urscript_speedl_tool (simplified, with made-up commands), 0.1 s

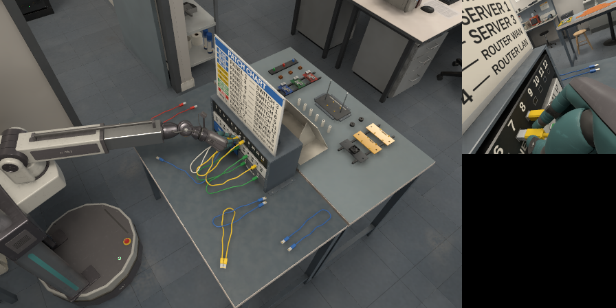R 16 1190 970, 73 46 50, 55 3 -83, 0, tips 15 40 120, 16 61 122, 7 33 70, -8 29 64, -17 31 57. Base. Camera 1400, 0 80 59, 100 0 0

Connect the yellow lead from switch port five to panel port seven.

speedl(in_tool([0.006, 0.001, 0.022, 0.01, 0.06, 0.08]), a=5)
rq_move(255)
set_thumb([-0.014, 0.012, 0.010])
set_index([0.010, -0.008, -0.010])
set_middle([0.000, 0.000, 0.000])
set_ring([0.000, 0.000, 0.000])
set_little([0.000, 0.000, 0.000])
set_base([0.000, 0.000, 0.00])
